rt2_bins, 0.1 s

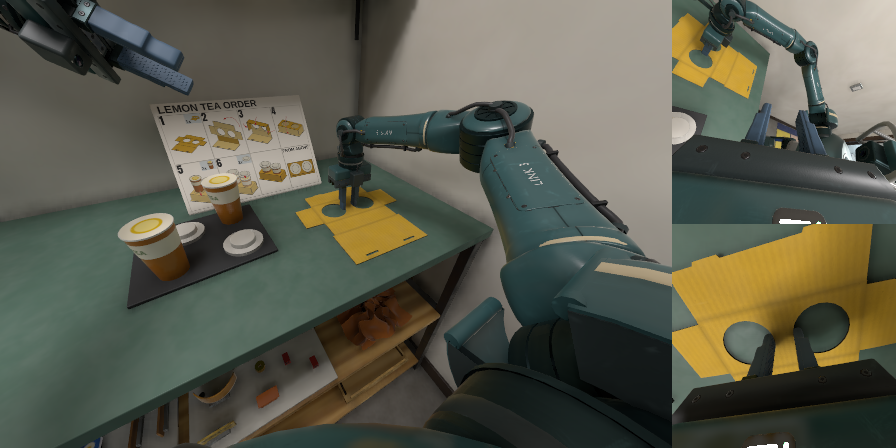R 570 -388 14, 2 0 -100, -7 -100 0, 27. L 479 -59 348, -42 -79 -44, -80 10 59, 35. Base. Head -32 36. Camera 104 -47 358, 68 -43 -59, -54 -84 0

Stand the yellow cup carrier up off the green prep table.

0 126 134 134 127 121 127 255 128 128 128 128 128 128 173 128 128 128 128 128
